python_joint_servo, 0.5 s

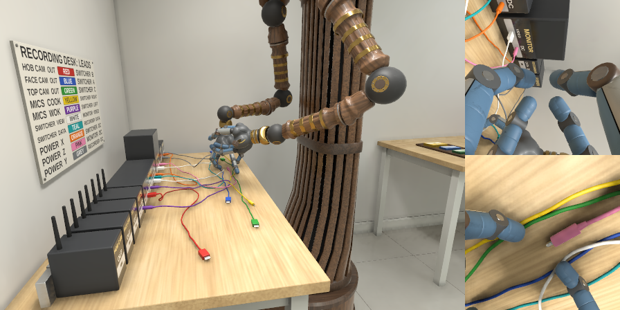R joints -43 -22 16 109 6 -87 14, 362 -147 8, 1 0 -100, 97 24 1, 57, tips 0 -39 166, 143 0 160, 0 37 168, -146 0 158. L joints -59 -42 10 111 -112 -22 -11, 435 55 192, 85 -50 -15, 45 56 69, 30, tips 0 25 179, 25 0 179, 0 -25 179, -25 0 179. Torso joints 600. Base. Camera 528 1252 436, -14 -96 -25, -99 15 -3
right.servo_j([-0.745, -0.379, 0.274, 1.899, 0.096, -1.523, 0.241])
right.gripper.move(0.057)
right.move_thumb(0.000, -0.039, 0.166)
right.move_index(0.143, 0.000, 0.160)
right.move_middle(0.000, 0.037, 0.168)
right.move_ring(-0.146, 0.000, 0.158)
left.servo_j([-1.034, -0.732, 0.170, 1.938, -1.957, -0.380, -0.184])
left.gripper.move(0.030)
left.move_thumb(0.000, 0.025, 0.179)
left.move_index(0.025, 0.000, 0.179)
left.move_middle(0.000, -0.025, 0.179)
left.move_ring(-0.025, 0.000, 0.179)
torso.move(0.600)
base.move(0.000, 0.000, 0.000)

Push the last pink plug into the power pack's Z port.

right.servo_j([-0.745, -0.373, 0.276, 1.881, 0.100, -1.523, 0.237])
right.gripper.move(0.075)
right.move_thumb(0.000, -0.039, 0.169)
right.move_index(0.147, 0.000, 0.156)
right.move_middle(0.001, 0.055, 0.179)
right.move_ring(-0.145, 0.000, 0.158)
left.servo_j([-1.031, -0.732, 0.171, 1.940, -1.955, -0.377, -0.186])
left.gripper.move(0.031)
left.move_thumb(0.000, 0.026, 0.179)
left.move_ring(-0.026, 0.000, 0.179)
